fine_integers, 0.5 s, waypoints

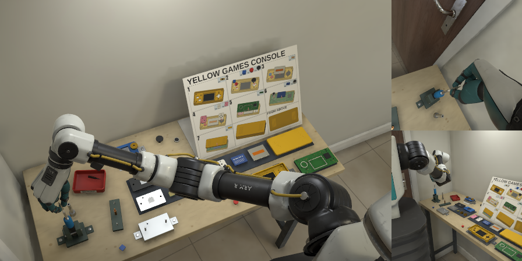R 562 -430 1000, 0 0 -100, 71 70 0, 0, tips 15 39 125, 16 57 126, 7 44 71, -10 40 63, -21 39 57. Base. Camera 361 111 1993, -16 -57 -80, -97 22 4
56173,-42971,99951,-12122,-28972,-36,0,1499,3883,12484,1586,5713,12561,658,4390,7085,-974,4029,6329,-2098,3925,5730,0,0,0

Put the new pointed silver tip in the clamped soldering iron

56121,-42954,99150,-12121,-28978,-43,55,1522,4316,12336,1642,5377,12471,655,4344,7104,-981,4040,6363,-2066,3924,5778,2,2,2
